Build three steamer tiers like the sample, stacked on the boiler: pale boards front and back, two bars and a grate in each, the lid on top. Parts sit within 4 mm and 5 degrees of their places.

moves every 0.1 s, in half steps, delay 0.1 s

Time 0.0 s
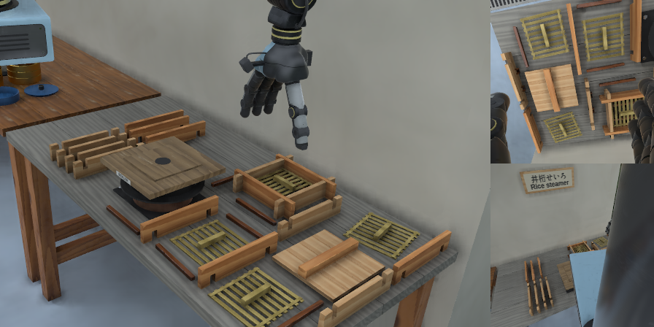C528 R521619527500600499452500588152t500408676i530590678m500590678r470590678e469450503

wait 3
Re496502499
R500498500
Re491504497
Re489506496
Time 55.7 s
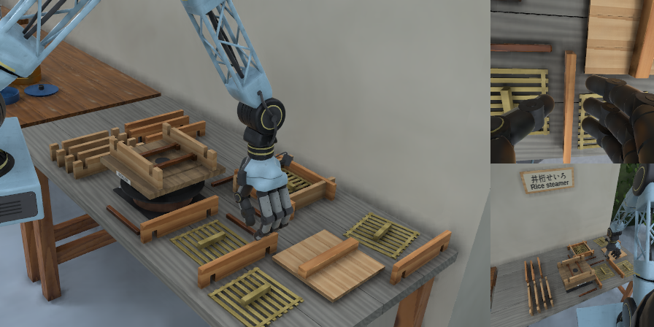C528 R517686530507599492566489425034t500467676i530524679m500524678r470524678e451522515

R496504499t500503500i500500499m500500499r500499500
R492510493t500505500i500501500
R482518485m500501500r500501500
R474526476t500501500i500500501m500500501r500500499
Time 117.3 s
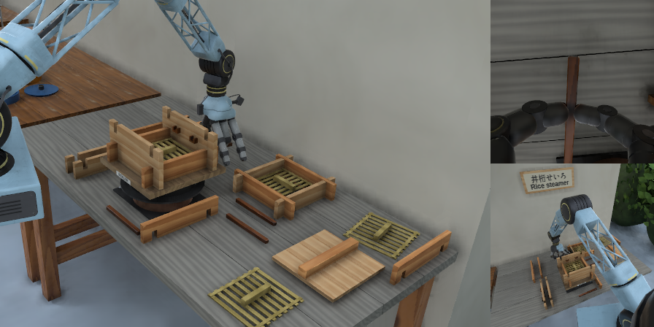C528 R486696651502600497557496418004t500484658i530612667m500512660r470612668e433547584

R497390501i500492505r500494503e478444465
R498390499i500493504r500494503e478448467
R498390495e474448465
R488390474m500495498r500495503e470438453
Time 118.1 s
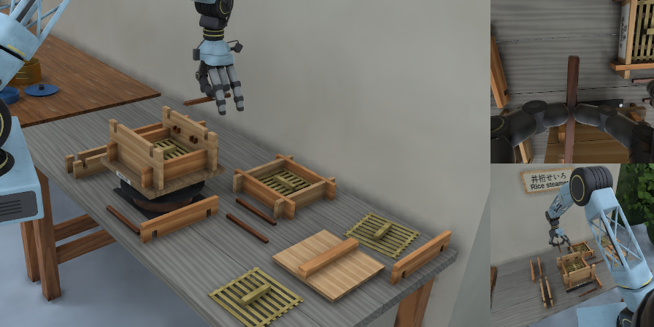C528 R481650641503600497558496419004t500484658i530598675m500512660r470596676e420521565

R449488369497492501500
R449500369497492503500
R449502369497492503500i500498501m500494497
R452506373497494501500
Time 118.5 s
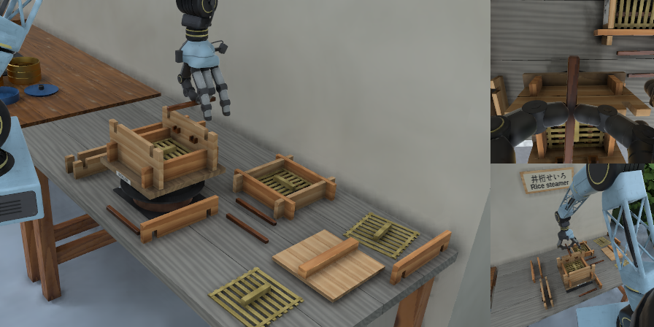C528 R471646615502600497563496422004t500484658i530596675m500512660r470594676e411506547

R455516388497494501500
R469524421
R482526454
R492518480497498501500
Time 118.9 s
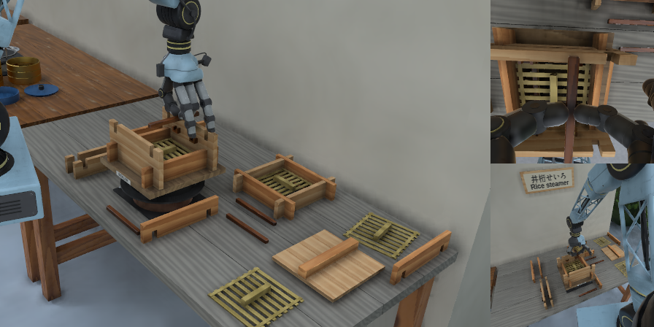C528 R462648593502600497566496425004t500484658i530595676m500512660r470594677e403499535

R498508495
hold
hold
R500508500
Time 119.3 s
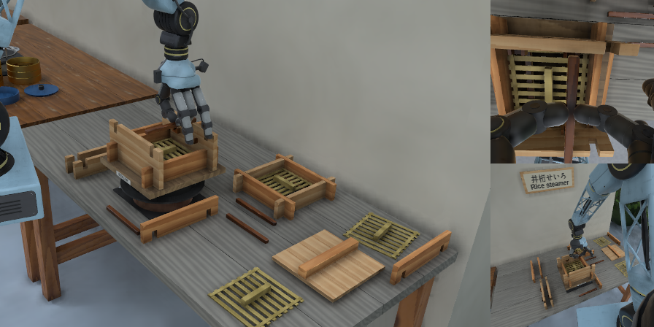C528 R461651590502600496567496426004t500484658i530594676m500512660r470594677e404499535

R498516499501500498500
R498522499
R498522499
R501526498
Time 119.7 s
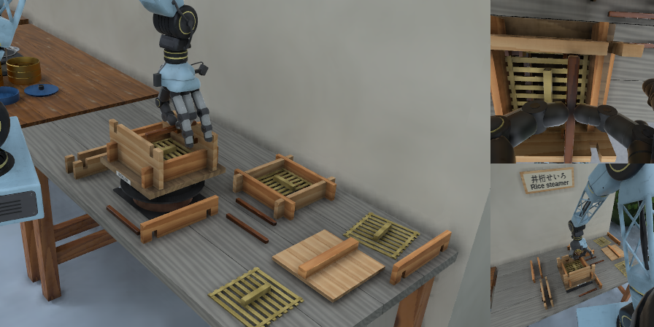C528 R461653590502600496567495426004t500484658i530594676m500512660r470594677e405500537

R501532498
R500534500
R500530500
R500524500
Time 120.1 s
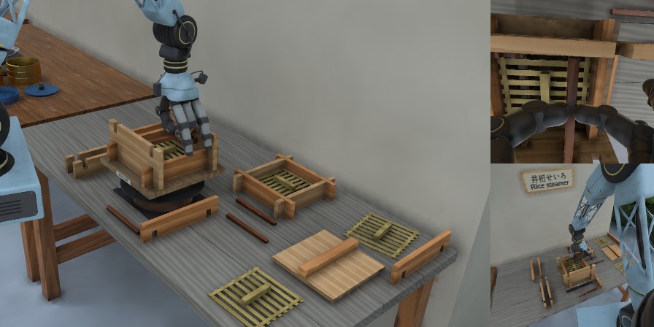C528 R461660590502600496567495426004t500484658i530594676m500512660r470594677e408502540

R500520500
R500516500
R500512500
hold
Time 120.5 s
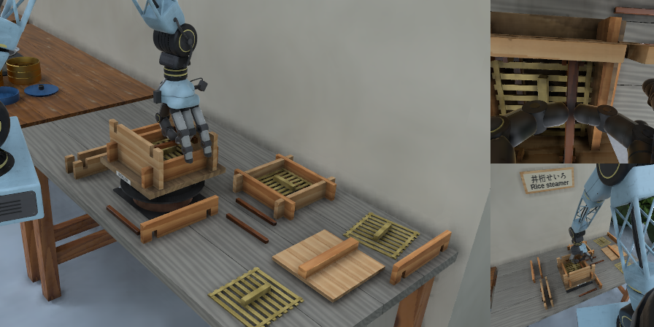C528 R461664590502600496567495426004t500484658i530594676m500512660r470594677e410504542

hold
hold
R501502498
Rt500503499m500496498
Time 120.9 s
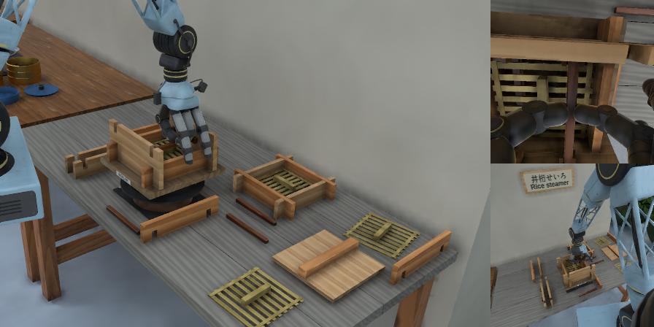C528 R461665590502600496567495426004t500484658i530594676m500512660r470594677e410504543

Rt500501499m500499499
Rt500499500m500501500
hold
Rt500498500m500502500
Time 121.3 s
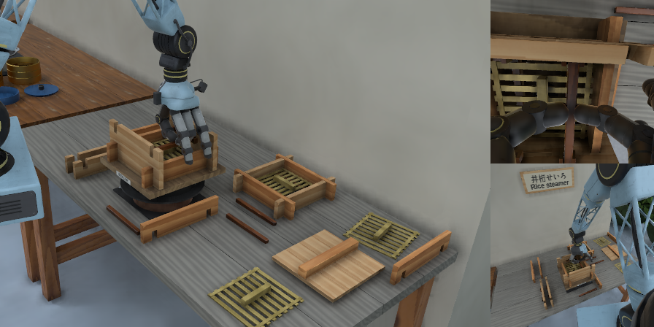C528 R461665590502600496567495426005t500484658i530594676m500512660r470594677e410504543

hold
Rt500496500m500504500
Rt500495500i500510495m500506500r500510495
Rt500496500i500519490r500517491
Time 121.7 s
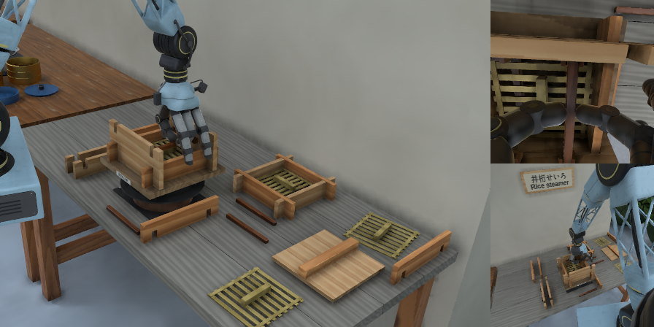C528 R461665590502600496567495426010t500481658i530595676m500515660r470594677e410504543

Rt500499500i500520488r500517490
R500496500i500516489r500516489
R504484495500494500500i500512491r500515489
R509470486502486501500i500510492r500512491
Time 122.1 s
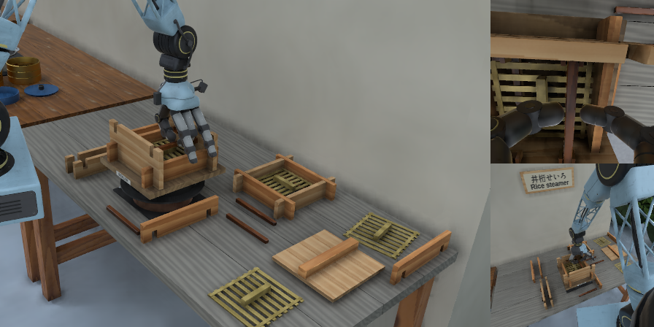C528 R461665590502600496567495426017t500479657i530614665m500519660r470612667e410504543

R520456469503468503500r500507494
R530450451504452506500
R537464443506442508500i500503497r500501499
R540484440505440510500
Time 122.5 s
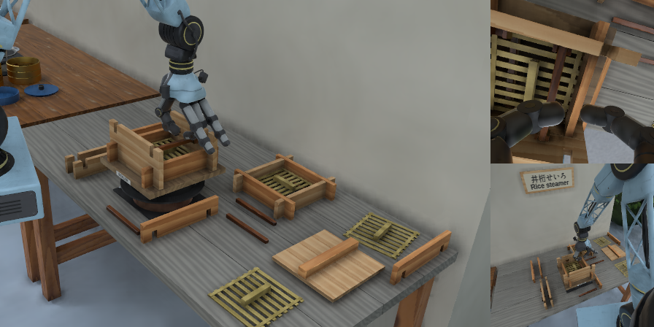C528 R466656583501600499584499445017t500479658i530622660m500519660r470621661e409501534

R542506441504438512500r500503497
R544522437502434511500r500504496e559518459
R545544433502432511500
R546574431500430511500r500503497
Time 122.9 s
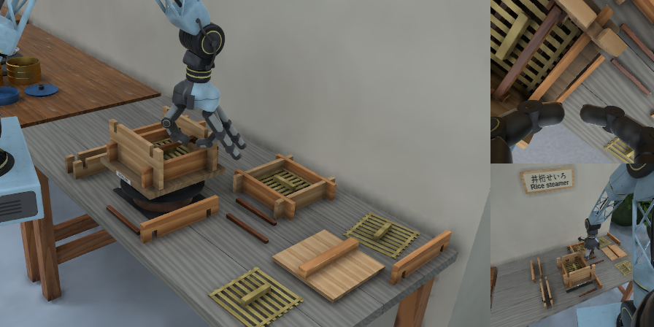C528 R474658571493600500599507488017t500479658i530622659m500519660r470621661e417502524

R545600433500430513500
R544612435498428512500
R545610433497430509500r500503497
R542604436495434507500
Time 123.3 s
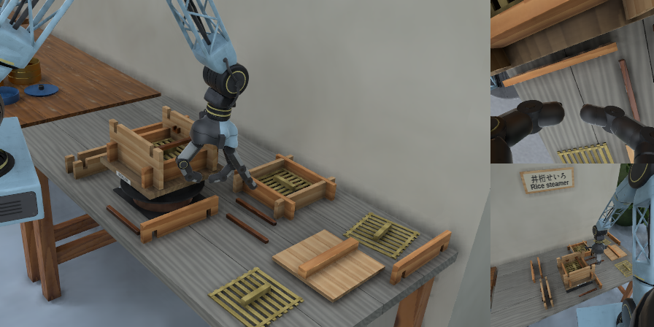C528 R483678557485599494591516538017t500479658i530622659m500519660r470620662e439513520

R533588448496446505500r500503497
R522558468497464503500r500503497
R510528484498480499500r500503497
R502508494r500503497
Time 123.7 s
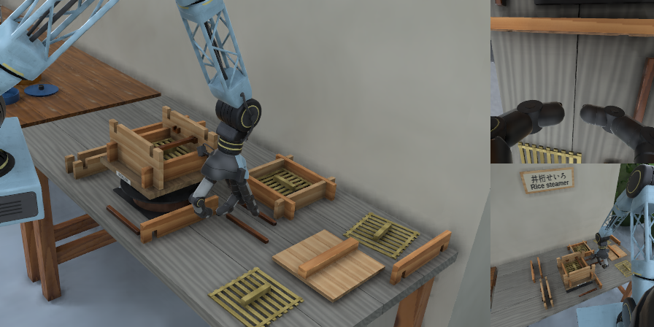C528 R489693547483598487573521565017t500479658i530622659m500519660r470617663e454526519

hold
Rr500505496
hold
hold
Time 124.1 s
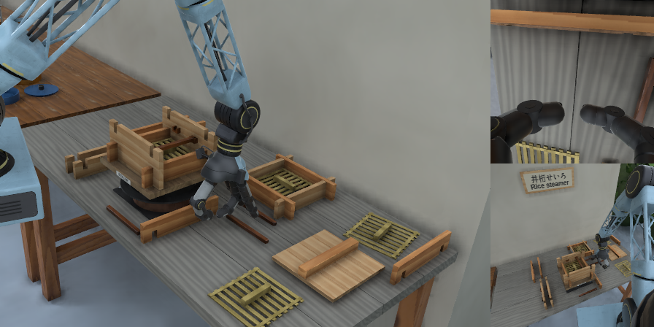C528 R489694547485598486572521567017t500479658i530622659m500519660r470617664e455527520

Rr500505496
Rr500504496
hold
Rr500504496
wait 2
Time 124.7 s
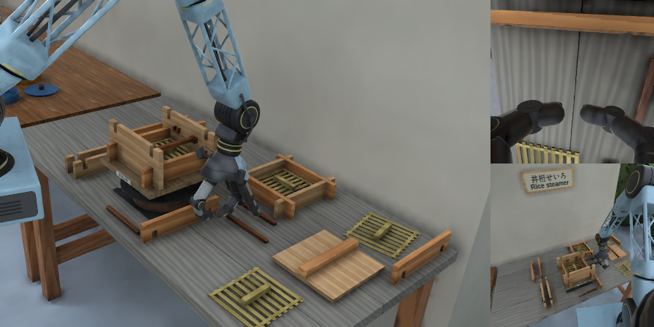C528 R489694547485598486572521567017t500479658i530622659m500519660r470621660e455527520

R503508497
R507518492
R514528486r500505496
R517530483498502499500
R513530488r500503497
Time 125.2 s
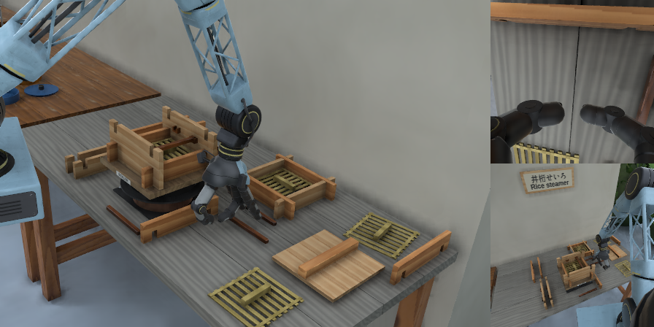C528 R491697545485598486572521567017t500479658i530622659m500519660r470622659e457529520

R504528495
R500522500
R498514499
R497506497
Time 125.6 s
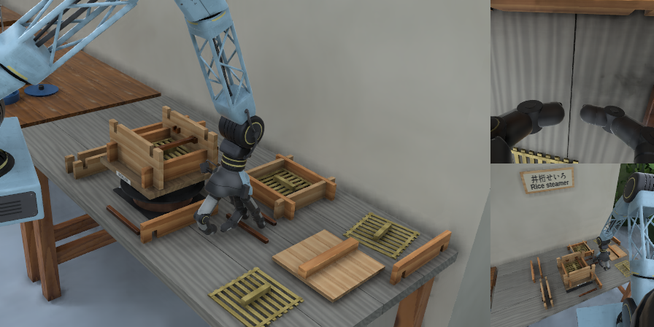C528 R492703544485598485572521566017t500479658i530622659m500519660r470625657e461533521

R490502492
R484500486e498494487
R479498480e496492486
R474498476
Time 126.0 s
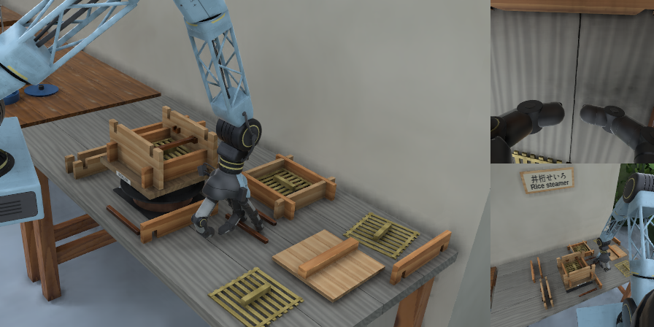C528 R490704542485598485572521566017t500479658i530622659m500519660r470625657e461533520

R473500475
R473500475
R476500477
R481498483
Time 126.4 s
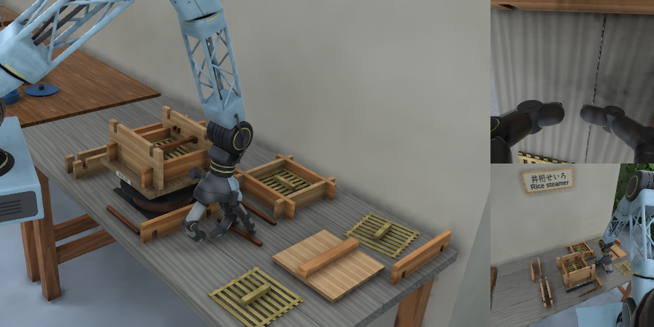C528 R485704537485598485572521566017t500479658i530622659m500519660r470625656e459531519

R487498489
R494492494
R497484497
R500470500
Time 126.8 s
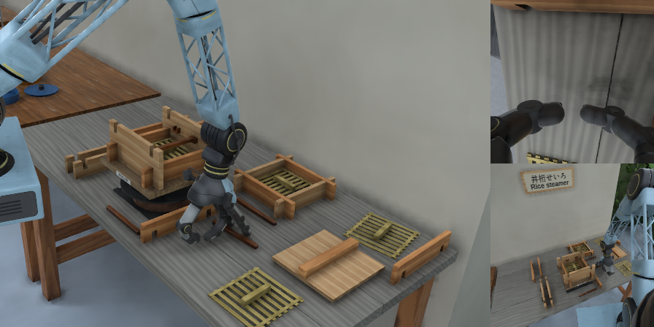C528 R482703535485598485572521566017t500479658i530622659m500519660r470625656e458529518

R500460500
R500470500
hold
hold
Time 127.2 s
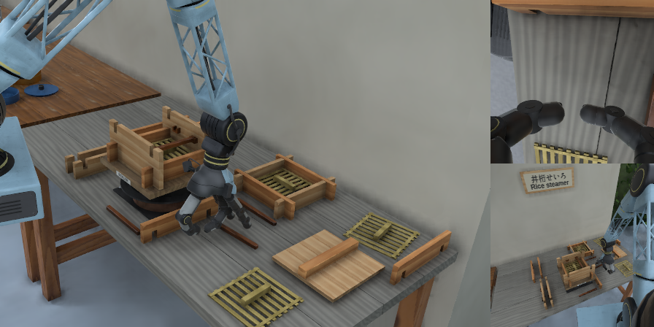C528 R482697534485598485572521566017t500479658i530622659m500519660r470625656e453524516

hold
R506498508503500499500
R514500520504500495500
R533500545510500489500
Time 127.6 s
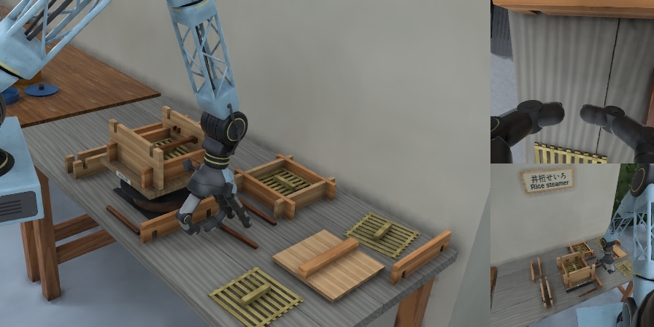C528 R482697535485598485572521566017t500479658i530622659m500519660r470625656e454525515

R547500572516500484500
R557502584517500481500
R558506582518500479500
R542514561514500484500
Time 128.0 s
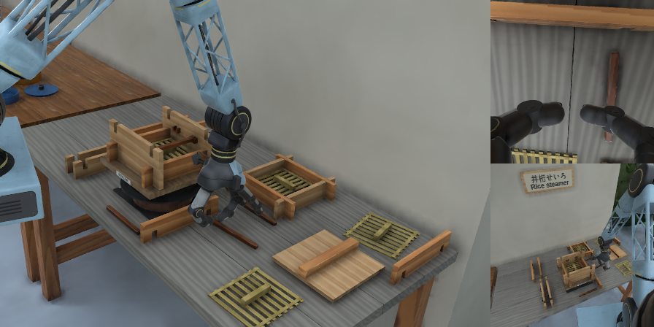C528 R490697546493600493574510567017t500479658i530622659m500519660r470625656e454525518

R524518534510500491500
R509514512
hold
R500500500
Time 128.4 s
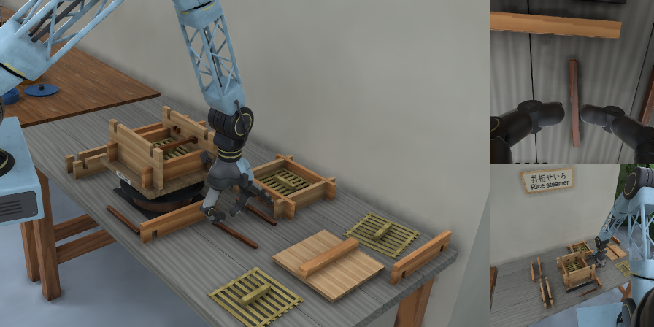C528 R498700557502600501574498567017t500479658i530622659m500519660r470625656e456528522

hold
hold
hold
R505514498500492500500
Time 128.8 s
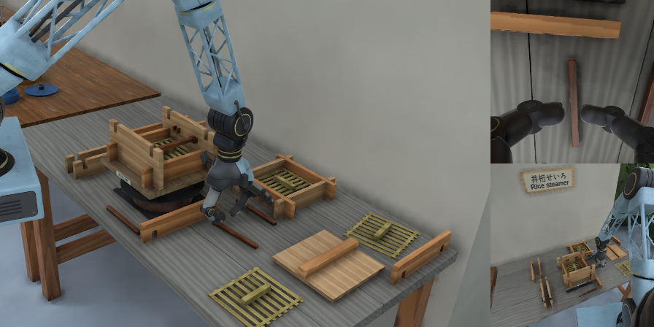C528 R498700557502600502574497567017t500479658i530622659m500519660r470625656e456528522

R511528493500486500500
R513542492500486500500
R511542493501488498500
R505536498
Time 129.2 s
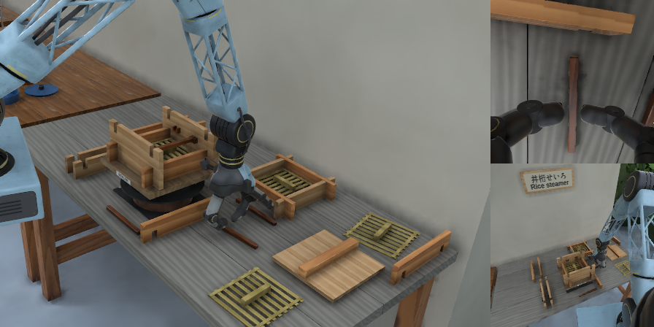C528 R499704556502600502569497572017t500479658i530622659m500519660r470625656e460532521

R503524499
R500512500
Ri500502498
Ri500502498
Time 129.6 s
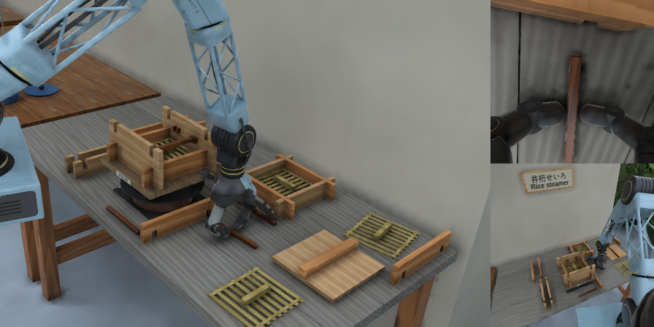C528 R500710555503600502566497575017t500479658i530623659m500519660r470625656e463536523

hold
Rt500501500m500498500
Rt500505500m500495500
hold
Rm500495500
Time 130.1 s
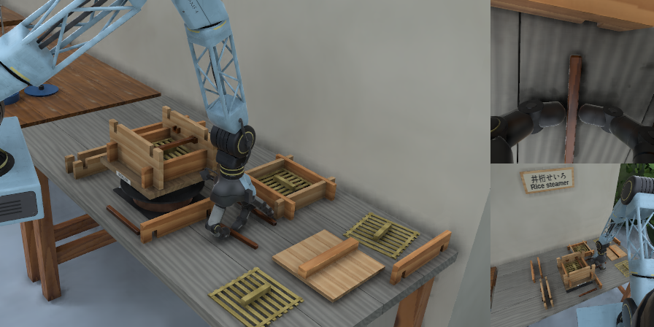C528 R500710555503600503566496575012t500481658i530623659m500517660r470625656e463536523

Rt500503500m500495500
Rt500498500m500499500
Rt500500499i500501499m500498498r500498502
Rt500501498i500497502m500496497r500493506
R500498500i500494505
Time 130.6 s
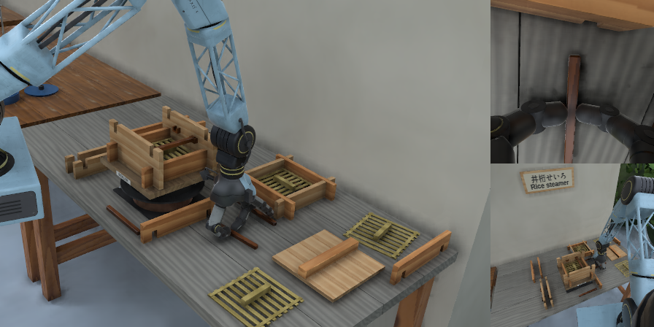C528 R500710555503600503566496575008t500482658i530623659m500514660r470625657e463536523

R498488499t500503499i500493506r500493506
R498472499i500494505m500498500r500492506
R500440500t500503499i500495504m500497499r500492506
R502410501t500503499i500495503m500496499r500492506
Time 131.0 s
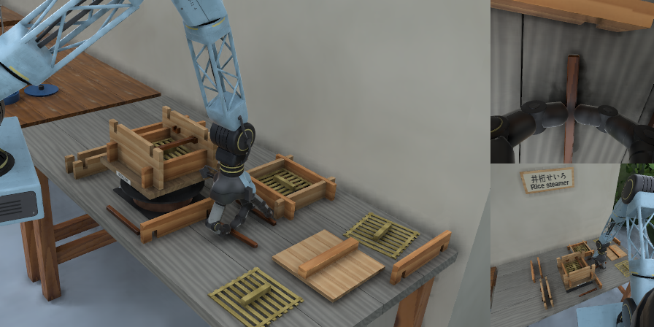C528 R500708555503600503567496575005t500483657i530616665m500512659r470617663e461534522

R500392500t500503499i500495503r500492505e448436450
R500390500i500496503r500492505e444438448
R502390501t500504499i500493504m500495498r500492505e439442455
R495390502i500493504r500492504e434444464
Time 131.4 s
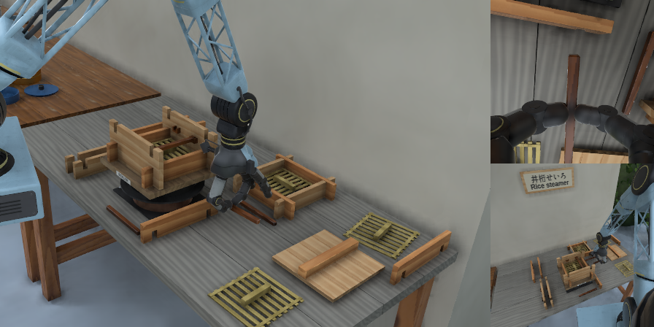C528 R500688555503600502567496575005t500484657i530610669m500512660r470607670e451521513

R475388506i500497502e423440471
R452388511499496502500t500504498i500496502r500496502e410436479
R424390522499490502500i500496502r500495502
R406394532499484502500i500498501m500494497
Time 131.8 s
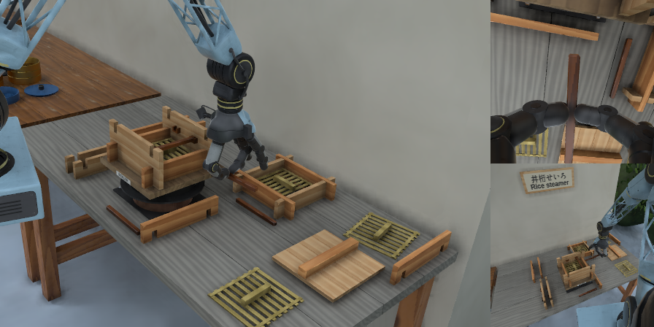C528 R495665556503600502566496575004t500484658i530605672m500512660r470599674e434509508

R397400540499476502500i500497501
R397410546499466502500
R402440555501456503500
R408470561501448503500i500496501
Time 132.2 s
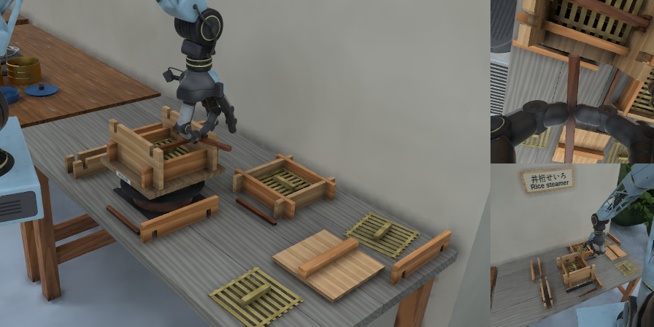C528 R475645564504600502553496585004t500484658i530599674m500512660r470595676e410497507

R412492569499438502500
R418498575499428502500
R422502583501418503500
R429508587501410503500
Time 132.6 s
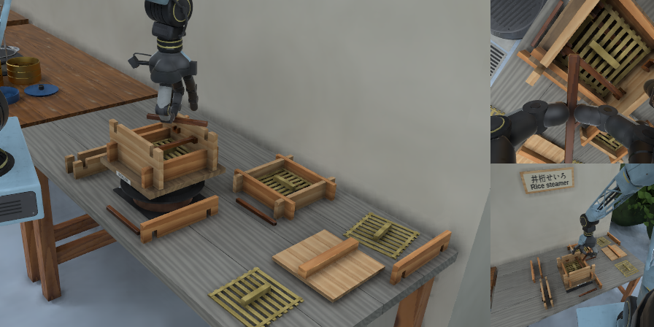C528 R457641578502600503513497599004t500484658i530595676m500512660r470595676e402494509

R436528590501406503500
R445548589502406501500e595538531
R463550568502428501500
R480536539502456501500
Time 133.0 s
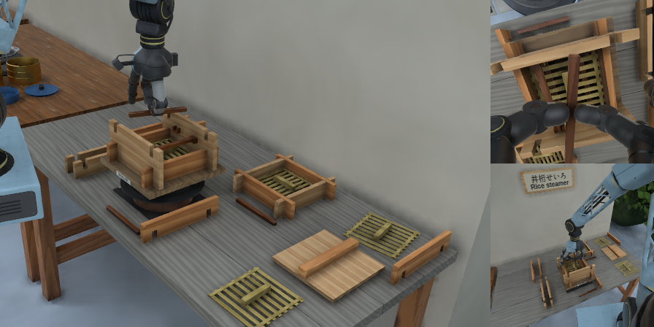C528 R445644593499600503457497590004t500484658i530595676m500512660r470595676e414499514

R490518516502482501500
hold
R500500500502500501500
hold
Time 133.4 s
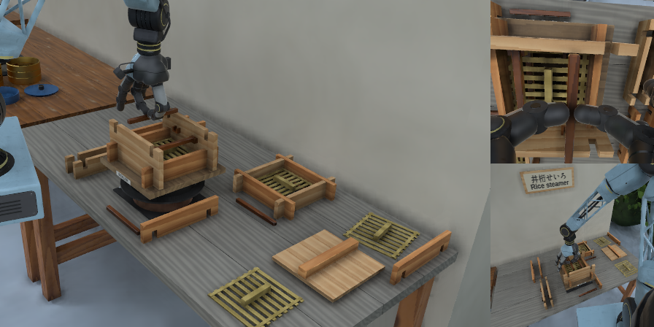C528 R441651601498600503433497574004t500484658i530595676m500512660r470595676e422503517

hold
R502508501
R504516499
R504520499
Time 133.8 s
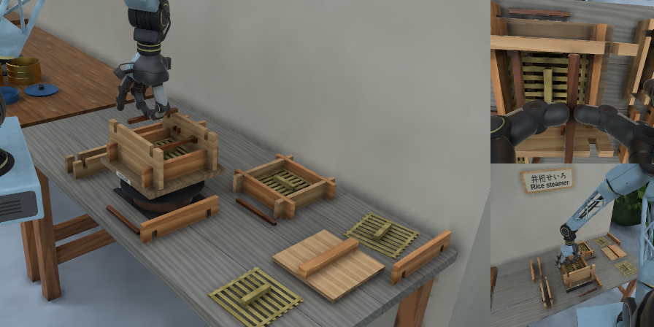C528 R441651601498600503433496574004t500484658i530595676m500512660r470595676e422503517

R503520499
R500526500
R500532500
R500534500
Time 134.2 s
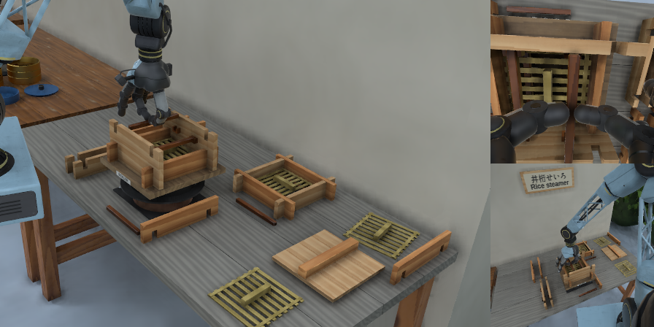C528 R442656601498600503433496574004t500484658i530595676m500512660r470595676e425505519

R498528499
R500524500
R500520500
R501518498
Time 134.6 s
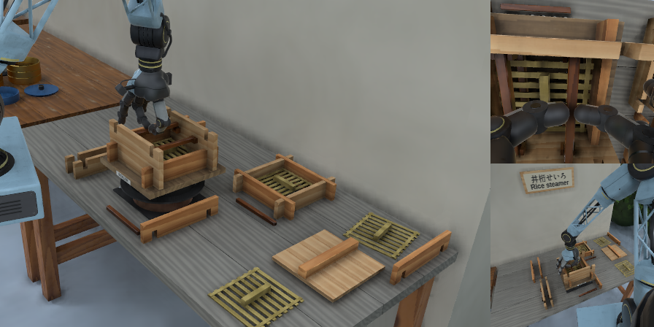C528 R442661601498600503433496574004t500484658i530595676m500512660r470595676e429507523

R500512500
hold
hold
hold
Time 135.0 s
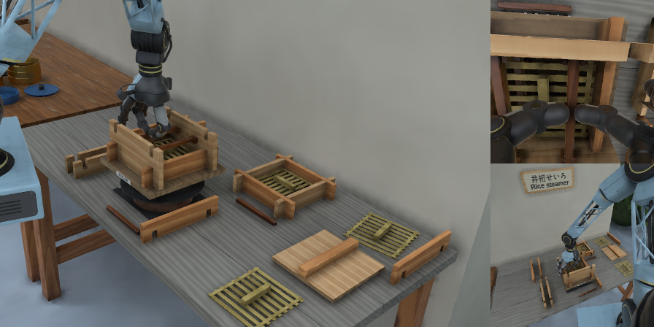C528 R442665601498600503433496574004t500484658i530595676m500512660r470595676e430509524

Rt500503498i500499501m500496498
Rt500501499i500500501m500499499
Rt500499500i500500499m500501500
Ri500500499
Rt500498500m500501500
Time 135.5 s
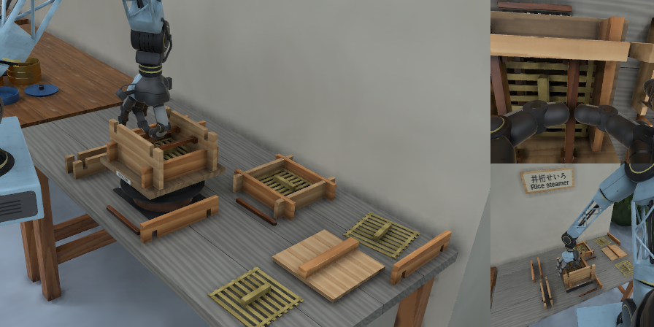C528 R442665601498600503433496574005t500484658i530595676m500513660r470595676e430508524

Rt500496500i500512495m500504500r500512494
Rt500494500i500521489m500507500r500520489
Ri500519489m500506500r500520488
Rt500497500i500516489r500516489
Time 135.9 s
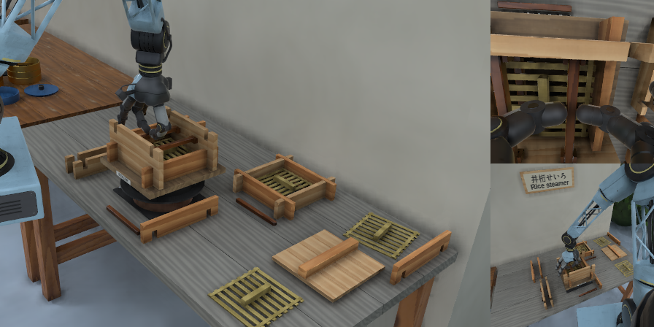C528 R442665601498600503433496574011t500481658i530605671m500516660r470605671e430508524

Ri500511491r500511491
R500498500i500508493r500508493
R500484500i500505496r500505496
R500468500
